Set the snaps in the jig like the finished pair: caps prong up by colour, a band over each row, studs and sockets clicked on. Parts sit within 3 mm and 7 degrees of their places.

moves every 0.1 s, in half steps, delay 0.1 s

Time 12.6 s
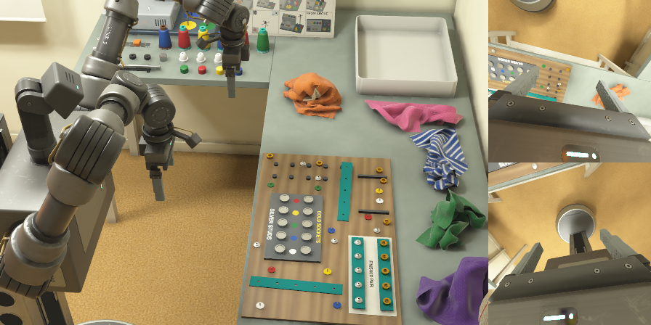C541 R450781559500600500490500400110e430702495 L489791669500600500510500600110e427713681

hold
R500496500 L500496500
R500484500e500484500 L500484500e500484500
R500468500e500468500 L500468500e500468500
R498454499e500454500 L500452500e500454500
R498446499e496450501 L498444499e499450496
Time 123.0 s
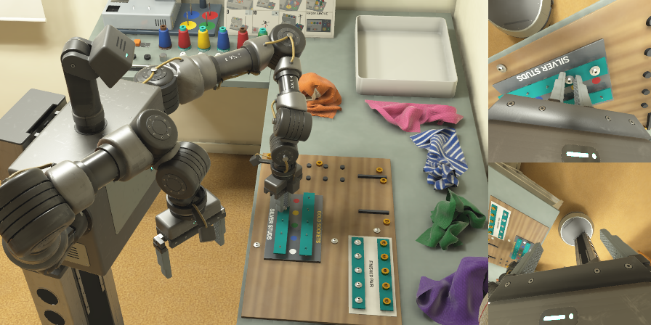C541 R473751474500600500423500437110e422679434 L521854608500600500566500575025e523758662

L500496500
L504482498
L512468494500500500504
L540468487500508500500e510472488
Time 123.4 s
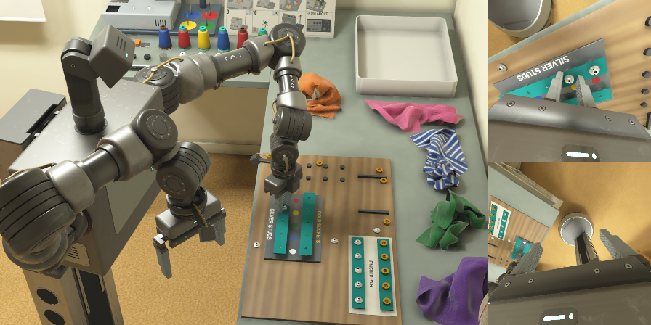C541 R474751474500600500423500437110e422679434 L522853608500600500566500575026e523757662

L571476480500516500500e515474476
L597486473500528500500e523478461
L607494469500536500500
L615498465500542498500
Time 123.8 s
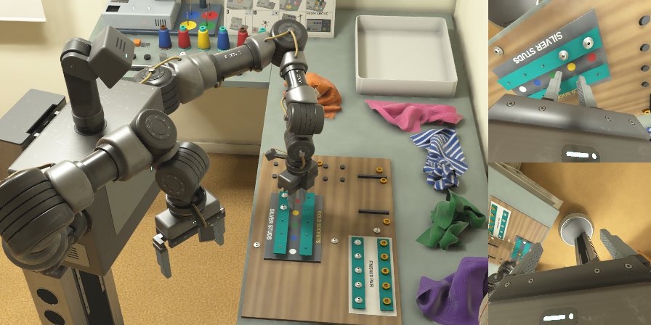C541 R473751474500600500423500437110e422680435 L533848604500600500573501568030e526752658

L613502467500542498500
L613500467500542498500
L613500467500542498500
L613502467500544498500e529494413
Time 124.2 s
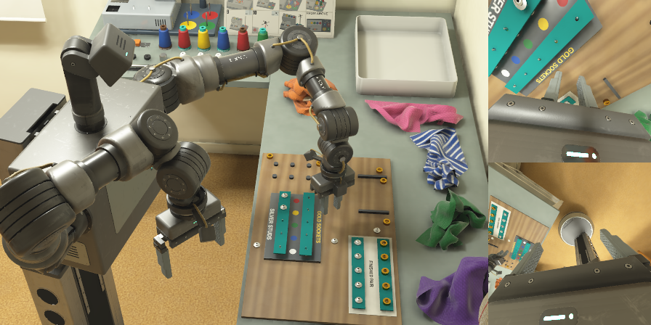C541 R473751474500600500423500437110e422679434 L556848598500600500590501545030e532751647

L611504467500542498500
L599508471500542498500
L579512476500540498500
L552518487502536498500
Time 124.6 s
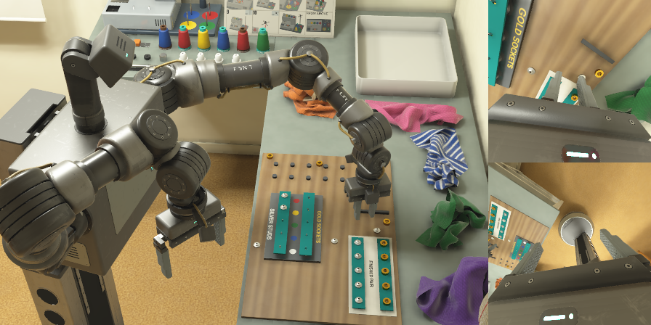C541 R474751474500600500423500437110e422679434 L577848591500600499599500517030e537751629

L530520495502526498500
L512514498500514500500
hold
hold
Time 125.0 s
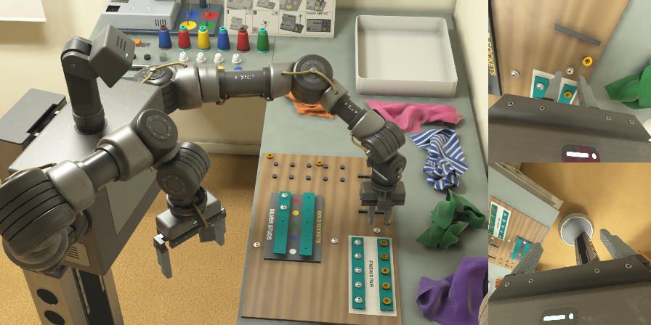C541 R474751474500600500423500437110e422679434 L585851589500600500600500498030e538754619

hold
hold
L498520500
L498536502
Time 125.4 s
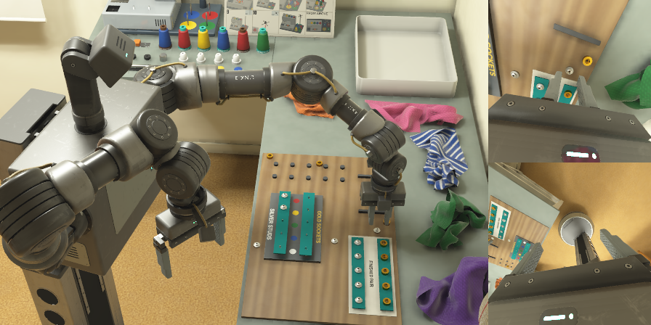C541 R473751474500600500423500437110e422679434 L585852589500600499600500498030e538754619

L498542502
L502530500
L500520500
L500510500
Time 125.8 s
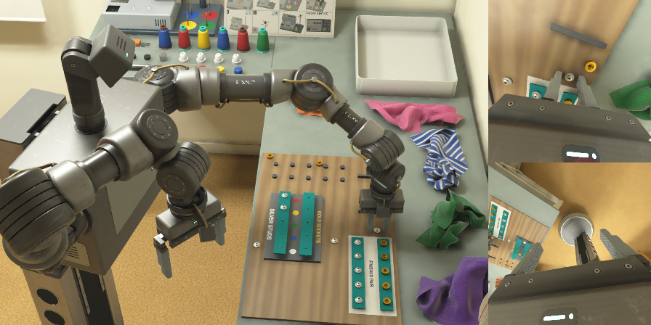C541 R474751474500600500423500437110e422679434 L585859589500600500600500498030e538759618

L500504500
L500502500
hold
L500500500500500500483
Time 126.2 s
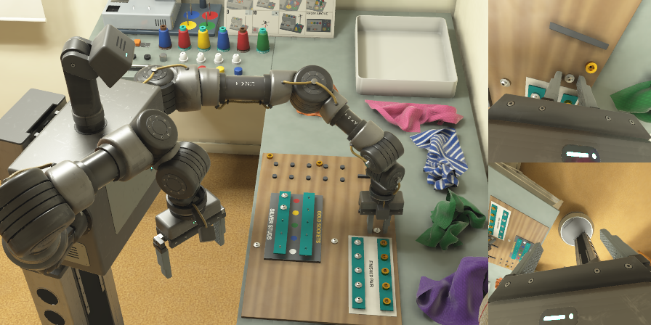C541 R473751474500600500423500437110e422679434 L585860589500600500600500498030e538760618

hold
hold
hold
hold
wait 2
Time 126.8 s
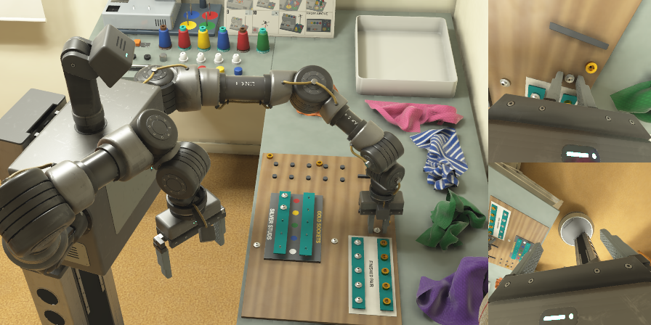C541 R473751474500600500423500437110e422679434 L585860589500600500600500498019e538760617

hold
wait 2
L498484500
L496464500
L486442502
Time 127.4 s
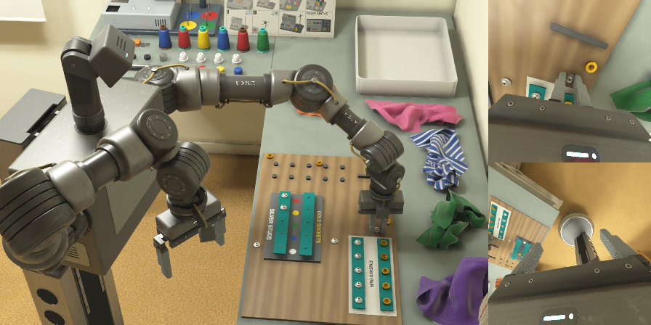C541 R474751474500600500423500437110e422679434 L585858589500600500600500498016e538760618

L470434503e497442542
L442442506
L416458508
L400478507
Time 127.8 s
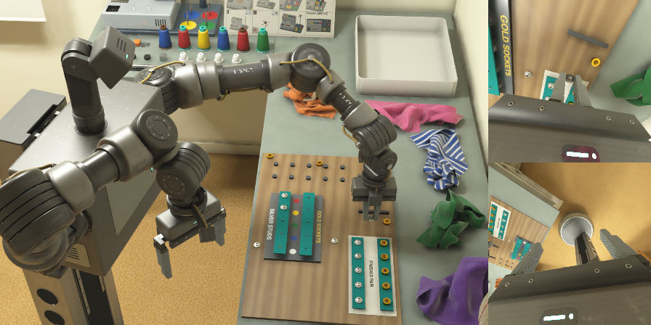C541 R473751474500600500423500437110e422680435 L577847590500600500600500498016e537750626

L394492509
L392500509
L394502507e485496546
L394502507
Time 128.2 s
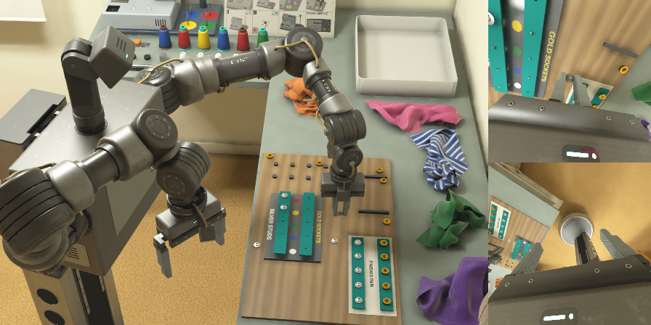C541 R474751474500600500423500437110e422680435 L556845592500600500600500498016e534747640

L392500507
L392500509
L396502509
L408504507e498502504
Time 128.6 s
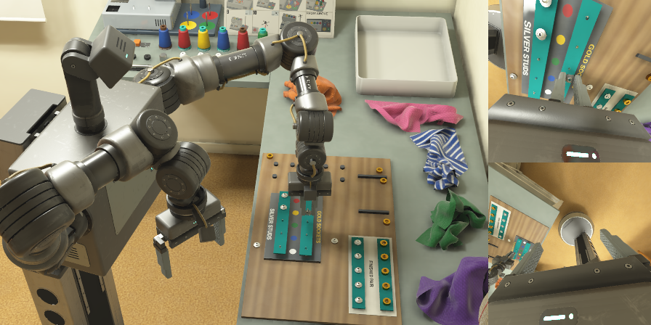C541 R473751474500600500423500437110e422680435 L535845593500600500600500498016e531748647

L426506506e500504498
L448510505
L468512503
L486506502
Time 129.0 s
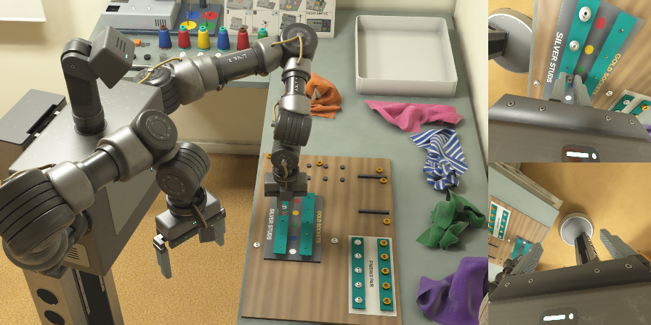C541 R473751474500600500423500437110e422680435 L522846595500600500600500498016e531749648

hold
hold
hold
L500516502
L500532506
